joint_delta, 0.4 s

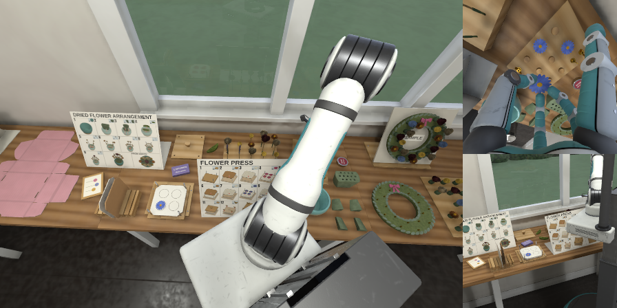R joints 62 38 106 -4 31 81, 303 -484 174, 1 -10 -100, -77 -64 5, 29, tips 0 -21 147, 101 -33 139, 13 18 147, -13 19 146, -99 -32 140. Torso joints 807. Base. Camera 3 146 943, 49 -30 -82, -52 -86 0

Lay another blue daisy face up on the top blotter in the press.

R405365570492523564485t500506497i494502503m496496497r503495498l505502503 B500500500
